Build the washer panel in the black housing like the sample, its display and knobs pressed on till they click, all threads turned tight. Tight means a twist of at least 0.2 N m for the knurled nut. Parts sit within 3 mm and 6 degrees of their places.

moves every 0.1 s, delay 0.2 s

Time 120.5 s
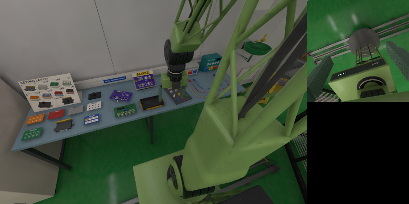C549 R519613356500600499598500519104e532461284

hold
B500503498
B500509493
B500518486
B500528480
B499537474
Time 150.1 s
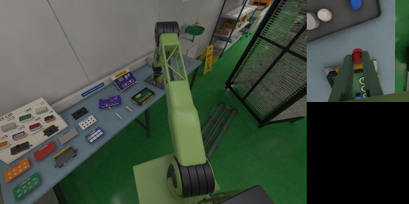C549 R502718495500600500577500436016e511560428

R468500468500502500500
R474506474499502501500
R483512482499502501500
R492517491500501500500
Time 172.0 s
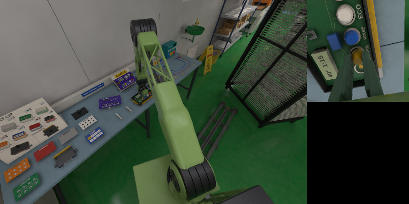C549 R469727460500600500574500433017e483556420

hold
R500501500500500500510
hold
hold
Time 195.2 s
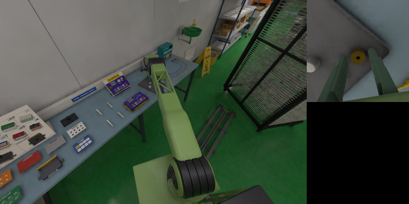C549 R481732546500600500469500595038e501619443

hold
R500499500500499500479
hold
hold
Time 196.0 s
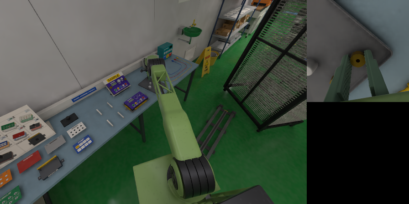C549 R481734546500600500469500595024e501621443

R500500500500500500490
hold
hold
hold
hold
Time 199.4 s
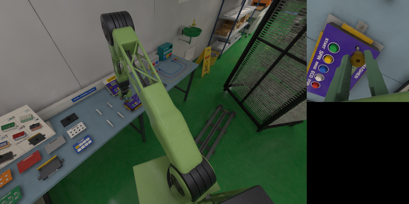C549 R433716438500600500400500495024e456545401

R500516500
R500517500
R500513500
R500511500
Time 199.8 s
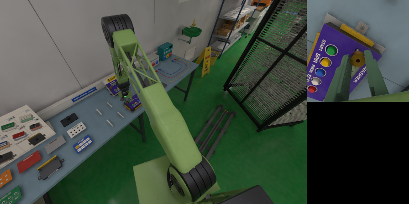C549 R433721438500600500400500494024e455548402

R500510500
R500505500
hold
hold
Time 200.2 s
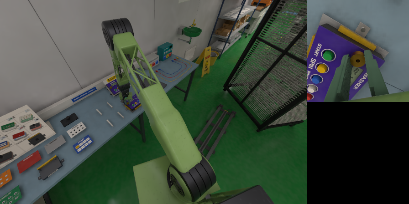C549 R433725438500600500400500494024e454553404

R500502500500518500500
R500502500500535500500
R500502500500540500500
R500502500500541500500
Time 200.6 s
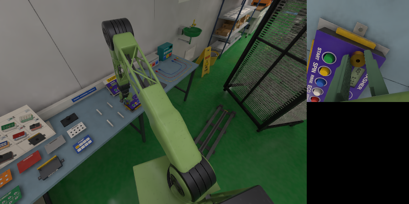C549 R433725438500600500401500513024e454553404

R500502500500541500500
R500502500500541501500
R500502500500541501500
R500502500500541500500
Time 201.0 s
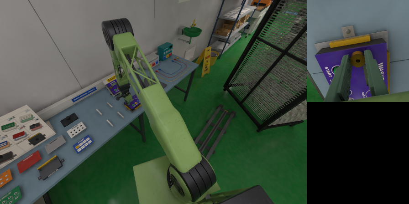C549 R433725438500600500427500568024e454553404

R500502500500541500500
R500502500500541500500
R500502500500541500500
R500502500500541500500
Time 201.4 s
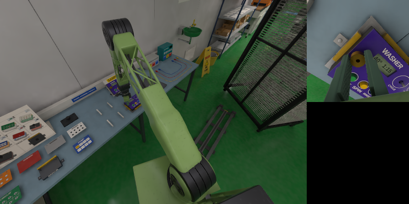C549 R433725438500600500488500599024e454553404

R500502500500541500500
R500502499500541500500
R500502499500541500500
R500502499500541501500
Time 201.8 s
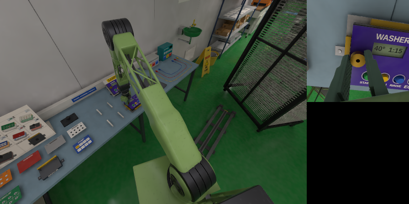C549 R433725438500600500541500591024e454553404

R500502499500541501500
R500502499499541500500
R500502499499541500500
R500502499500541500500
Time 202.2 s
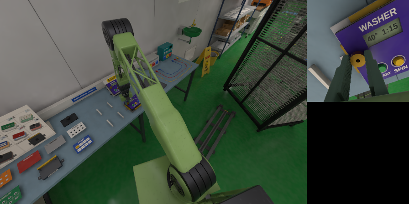C549 R433725438500600501587500550024e454553404

R500502499500541500500
R500502499500541501500
R500502499500541501500
R500502499500541501500
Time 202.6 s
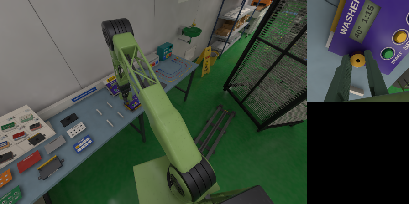C549 R433725438500600500600500490024e454553404

R500502499500541501500
R499502499500541501500
R499502499500541501500
R499502500500541501500
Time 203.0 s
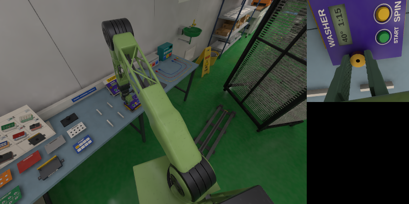C549 R433725438500600500575500434024e454553404

R500502500500541501500
R500502500500541500500
R499502500500541500500
R499502500500541501500
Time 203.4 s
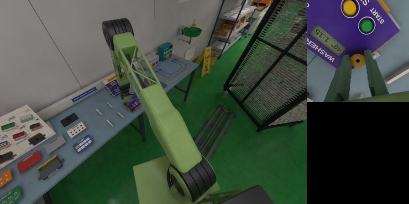C549 R433725438500600500522500403024e454553404

R499502500500541501500
R500502500500541500500
R500502500500541500500
R500502500500539500500
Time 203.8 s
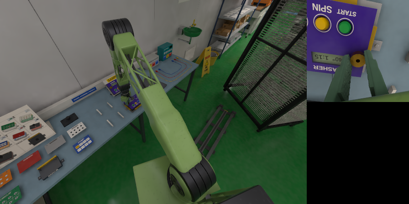C549 R433725438500600500461500408024e454553404

R500502500500524500500
R500502500500508500500
hold
hold
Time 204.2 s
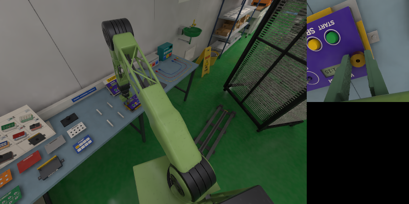C549 R433725438500600500425500434024e454553404

R500502500500483500510
R500502500500466500508
R500502500500460500500
R500501500500459500500
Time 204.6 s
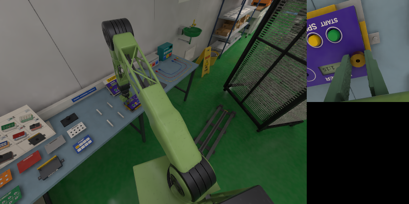C549 R433725438500600500438500421027e454553404

R500500500500459500500
R500500500500460500500
R500500500500460500500
R500500500500459500500
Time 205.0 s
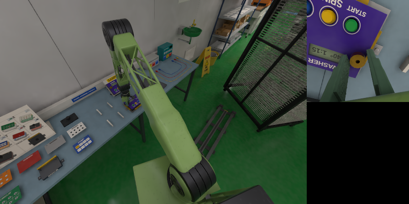C549 R433726438500600500496500400032e454553404

R500500501500459500500
R500500500500460500500
R500500500500460500500
R500500500500459500500
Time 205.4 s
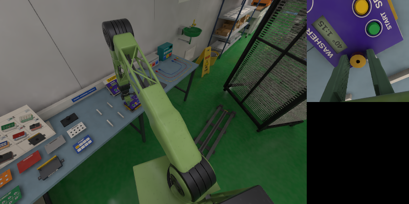C549 R433725438500600500555500417032e454553404

R500500500500459500500
R500500500500460500500
R500500500500460500500
R500500500500459500500
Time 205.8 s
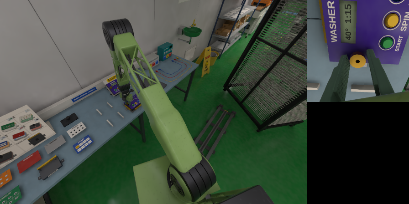C549 R433725438499600500594500465032e454553404

R500500500501459500500
R500500500501460500500
R500500500500460499500
R500500500500460499500
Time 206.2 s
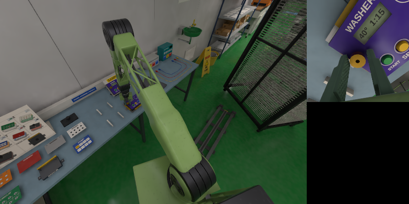C549 R433725438499600500596500527032e454553404

R500501500500460500500
R500500500500459500500
R500500500500459500500
R500500500500460500500
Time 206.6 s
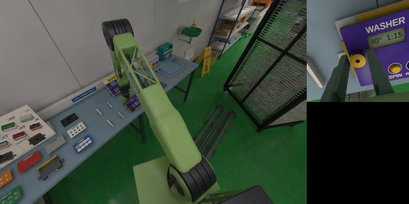C549 R433726438500600500563500578032e454553404

R500500500500460500500
R500500500500460500500
R500500500500459500500
R500500500500459500500
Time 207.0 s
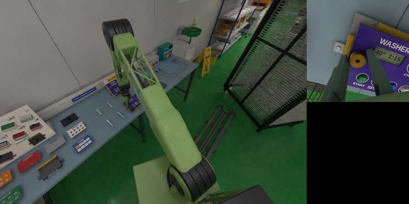C549 R433725438500600500498500600032e454553404

R500500500500460500500
R500500500500460500500
R500500500500459500500
R500500500501459500500
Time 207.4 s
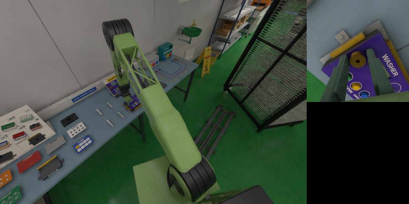C549 R433725438500600500446500584032e454553404

R500500500501460500500
R500500500500460500500
R500500500500460500500
R500500500500460500500
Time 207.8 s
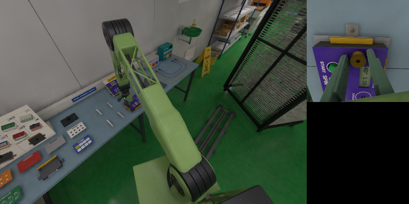C549 R433725438500600500407500536032e454553404

R500500500500459500500
R500501500500465500484
R500500500500494500500
R500500500500525500500
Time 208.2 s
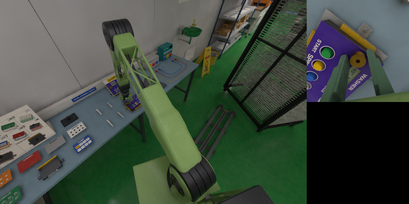C549 R433726438500600500403500476032e454553404

R500500500500539500500
R500500500500541500500
R500500500500541500500
R500500500500540500492
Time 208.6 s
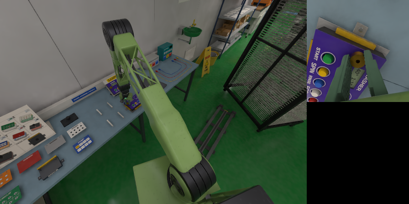C549 R433726438500600500401500511023e454553404

R500500500500540500500
R500500500500541500500
R500500500500541500500
R500500500500540500500
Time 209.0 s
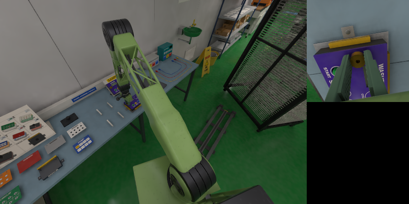C549 R433726438500600500432500573023e454553404

R500500500500540500500
R500500500500541500500
R500500500500541500500
R500500500500540500500
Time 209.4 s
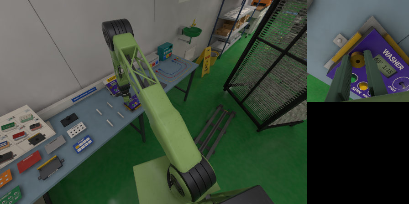C549 R433726438500600500479500598023e454553404

R500500500500540501500
R500500500500541501500
R500500500500541500500
R500500500500540500500
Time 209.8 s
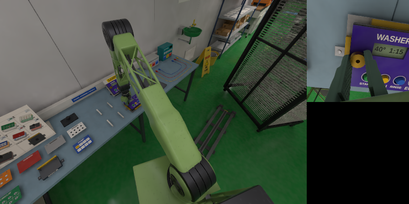C549 R433726438500600500541500591023e454553404

R500500500500540501500
R500500500500541501500
R500500500500541500500
R500500500500540500500
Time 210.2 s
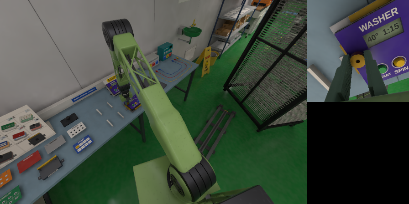C549 R433726438500600500586500550023e454553404

R500500500500540501500
R500500500500540501500
R500500500500541501500
R500500500500541501500
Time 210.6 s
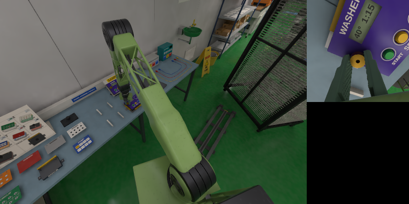C549 R433726438500600500600500491023e454553404

R500500500500540501500
R500500500500540500500
R500500500500541500500
R500500500500541501500
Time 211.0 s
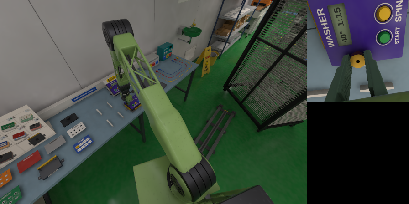C549 R433726438500600500575500434023e454553404

R500500500500540500500
R500500500500540500500
R500500500500541500500
R500500500500540500500
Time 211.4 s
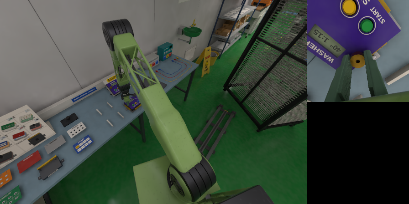C549 R433726438500600500523500403023e454553405

R500500500500540500500
R500500500500541500500
R500500500500541500500
R500500500500537500500
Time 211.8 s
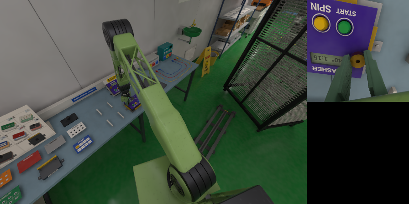C549 R433726438500600500461500408023e454553405

R500500500500523500500
hold
hold
hold
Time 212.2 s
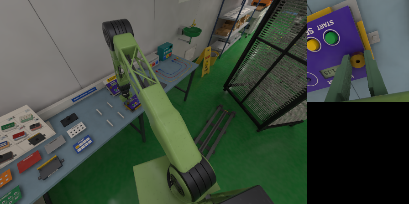C549 R433726438500600500426500433023e454553405

R500500500500483500510
R500500500500465500509
R500500500500460500500
R500500500500460500500
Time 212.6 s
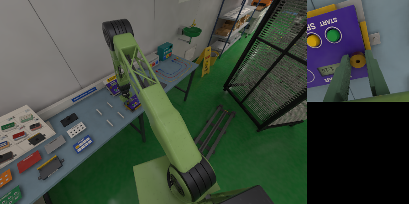C549 R433726438500600500439500421031e454553405

R500500500500460500500
R500500500500460500500
R500500500500459500500
R500500500500459500500
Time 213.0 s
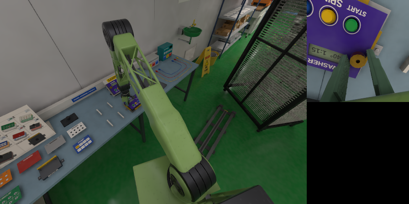C549 R433726438500600500504500400032e454553405

R500500500500460500500
R500500500500460500500
R500500500500460500500
R500500500500460500500
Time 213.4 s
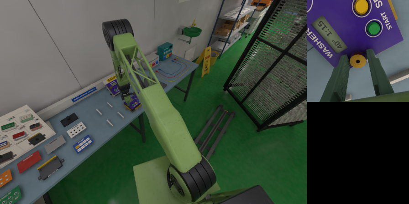C549 R433726438500600500556500417032e454553405

R500500500500460500500
R500500500500460500500
R500500500500459500500
R500500500500459500500
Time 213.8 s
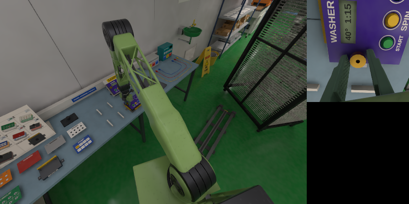C549 R433726438500600500596500472032e454553405

R500500500500460500500
R500500500500460500500
R500500500500460500500
R500500500500460500500
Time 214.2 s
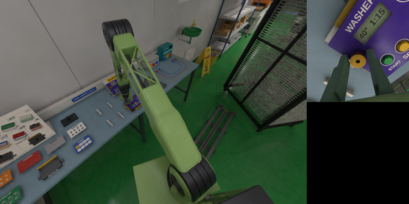C549 R433726438500600500597500526032e454553405

R500500500500460500500
R500500500500459500500
R500500500500459500500
R500500500500460500500
